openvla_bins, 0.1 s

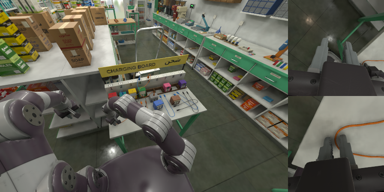R -245 231 818, 0 67 74, 50 -64 58, 17. L -457 119 621, -25 49 84, 64 -57 52, 31. Base. Camera 775, 0 -67 -74

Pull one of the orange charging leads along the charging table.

128 128 128 128 128 128 47 128 128 128 128 128 128 84 128 128 128
